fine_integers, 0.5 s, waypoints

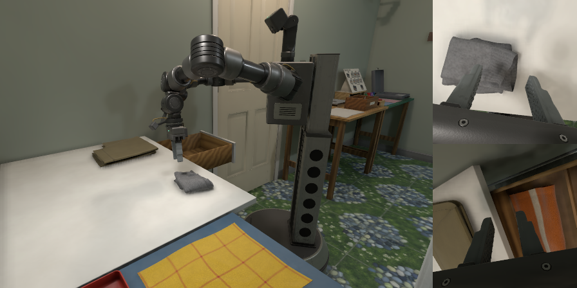R 739 -90 862, 45 21 -87, -65 -59 -48, 30. L 468 436 875, -12 17 -98, 54 -82 -21, 58. Base. Camera 159 1274 1235, 17 -93 -33, -98 -18 0
73853,-8974,86196,-24528,11418,-4697,2993,46759,43592,87480,-28140,-8450,931,5795,0,0,0

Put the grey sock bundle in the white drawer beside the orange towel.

73849,-8961,86203,-24528,11416,-4698,2993,44648,43839,82611,-27951,-9732,989,6278,1,0,-2
